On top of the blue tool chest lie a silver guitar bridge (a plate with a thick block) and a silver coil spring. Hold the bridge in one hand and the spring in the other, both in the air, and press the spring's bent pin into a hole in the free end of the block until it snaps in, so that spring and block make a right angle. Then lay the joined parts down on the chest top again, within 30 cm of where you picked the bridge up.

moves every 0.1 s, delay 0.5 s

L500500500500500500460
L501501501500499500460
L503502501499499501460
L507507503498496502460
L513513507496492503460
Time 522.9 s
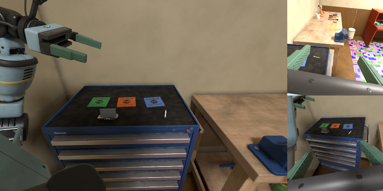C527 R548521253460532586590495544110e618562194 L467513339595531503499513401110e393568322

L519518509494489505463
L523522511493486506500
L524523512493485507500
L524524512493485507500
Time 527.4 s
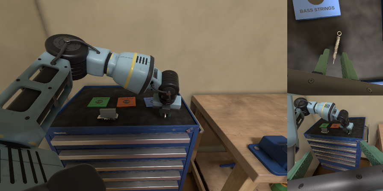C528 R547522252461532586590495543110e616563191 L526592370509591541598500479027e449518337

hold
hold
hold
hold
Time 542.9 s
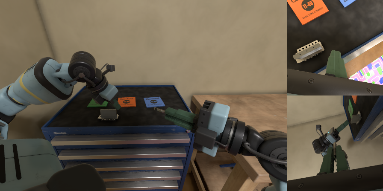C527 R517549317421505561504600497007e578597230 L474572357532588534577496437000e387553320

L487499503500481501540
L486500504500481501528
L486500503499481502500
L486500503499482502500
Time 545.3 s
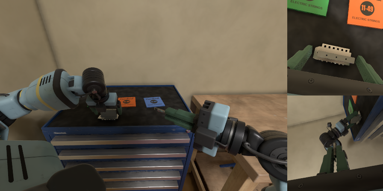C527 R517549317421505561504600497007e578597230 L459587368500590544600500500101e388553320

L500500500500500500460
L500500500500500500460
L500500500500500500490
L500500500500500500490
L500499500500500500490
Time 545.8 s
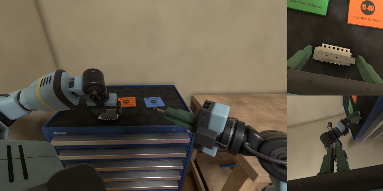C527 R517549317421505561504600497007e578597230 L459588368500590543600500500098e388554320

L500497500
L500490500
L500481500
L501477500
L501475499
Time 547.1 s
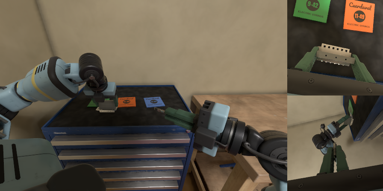C527 R517549317421505561504600497007e578597230 L459575368500590543600500500074e390550322

L505498496500507499500
L508498493501511499500
L511497491501515499500
L513497490500517499500
L514497490500518499500
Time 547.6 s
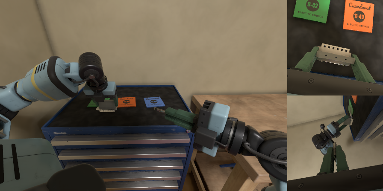C527 R517549317421505561504600497007e578597230 L459575368500590543600500499074e390549322

L514497489501519499500
L513496489501518499500
L513496489501518499500
L513497490501518498500
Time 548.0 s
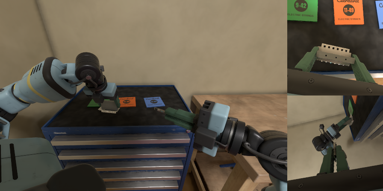C527 R517549317421505561504600497007e578597230 L463574365510590543598499481074e389551321

L513497489500518498500
L513497489500518499500
L513497489501518499500
L513497489501518499500
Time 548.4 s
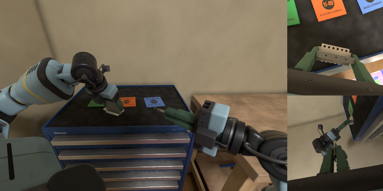C527 R517549317421505561504600497007e578597230 L469573360523589539589498454074e388553320

L512496488500518499500
L512496488500518499500
L513497489501518498500
L513497489501518498500
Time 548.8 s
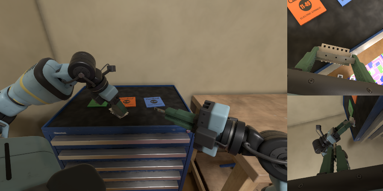C527 R517549317421505561504600497007e578597230 L475572356535588532573496432074e388553320

L512496488500518499500
L511496488500518499500
L512497488501518499500
L512497488501518499500
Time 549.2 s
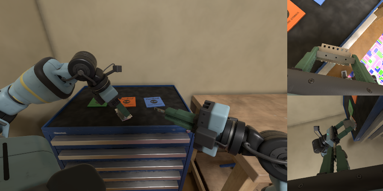C527 R517549317421505561504600497007e578597230 L481571351544587522551496414074e388552320

L511497488500518499500
L511497488500518498500
L511497488501518498500
L511496488501517499500
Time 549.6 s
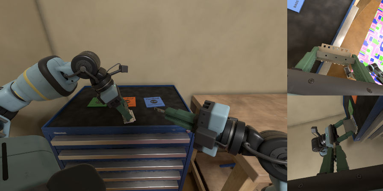C527 R517549317421505561504600497007e578597230 L486570346550586509525496403074e389550321

L511496488500518499500e509489507
L511497488500518498500
L511497488501518499500
L510496488501518499500
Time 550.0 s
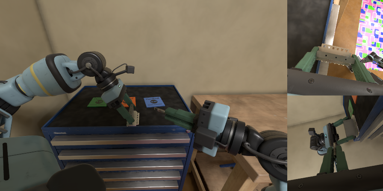C527 R517549317421505561504600497007e578597230 L491569340552585496498496400074e391545323

L510497488500518499500
L511496488500517499500
L512495487500515499500
L514492487500510499500
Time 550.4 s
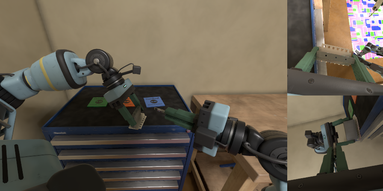C528 R516550316421505562504600497007e577598228 L496568334550584480466498406074e396539327

L515490486500506499500
L515489487501503499500
L514489489
L509492493
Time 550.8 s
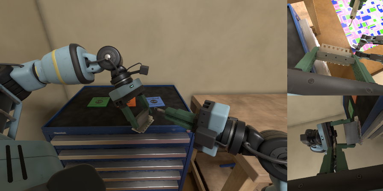C528 R516550316421505562504600497007e577598228 L500566329545584470446499416074e401534329

L505496496
L502498498
hold
hold
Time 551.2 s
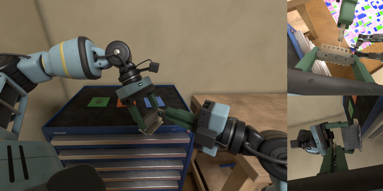C528 R516550316421505561504600497007e577598228 L508562323544584466439500421074e408527331

R500501500
R500502499
R500505499
R500506499
R500504499
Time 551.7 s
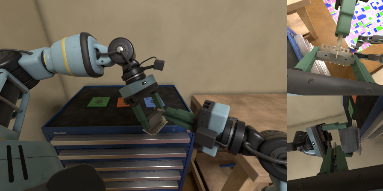C528 R516550316421505561504600497007e577598228 L509561322544583466439500421074e409525331

R500502499
hold
hold
hold
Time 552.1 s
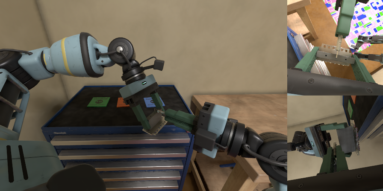C528 R516552316421505562504600497007e577599227 L509561322544583466439500421074e409525331

R499500500
hold
R499502500
R500503500
R500504500
R500505499
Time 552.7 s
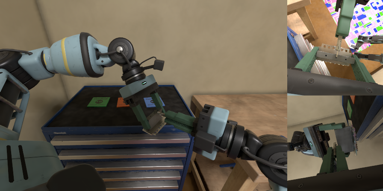C528 R516553316421505561504600497007e576600227 L509561322544583466439500421074e409525331

R500506499
R500505500
R500504500
hold
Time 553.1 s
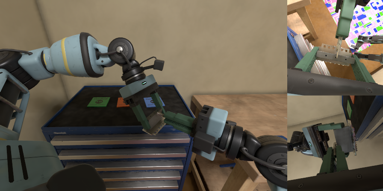C528 R516553316421505561504600497007e576600227 L509561322544583466439500421074e409525331

hold
R500501500
R500499500
R500497500 L500498500499500500500
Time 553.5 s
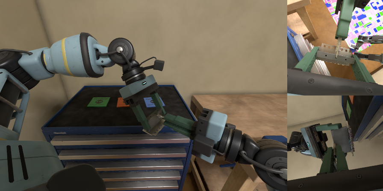C528 R516555316421504562503600498007e576602225 L509561322544584467439500421074e409525331

R499496500
R499496500
hold
hold
hold
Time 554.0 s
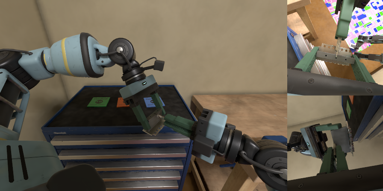C528 R516555316421504562503600497007e576602226 L509561322544584467439500421074e409525331

hold
hold
R499496499
hold
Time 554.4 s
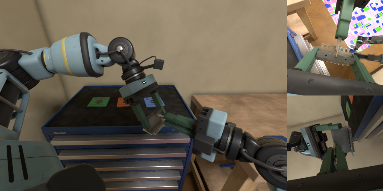C528 R516554316421505562504600497007e576601226 L509561322544583466439500421074e409525331

L500501500
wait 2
R500500500
R500502500501500501518
hold
